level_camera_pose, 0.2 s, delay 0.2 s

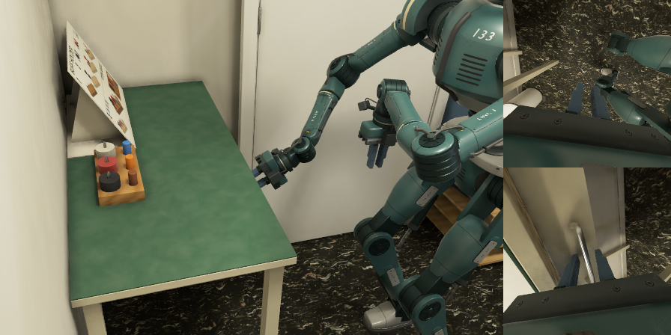R 11 887 1225, -83 50 -26, 47 87 15, 30. L 360 736 1146, -4 100 -1, 95 4 30, 16. Base. Camera 1583, 2 55 83, 100 -4 0
R503722556417550474547587515030 L590684537496600499595504530016 B500500500

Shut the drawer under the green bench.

R506719557
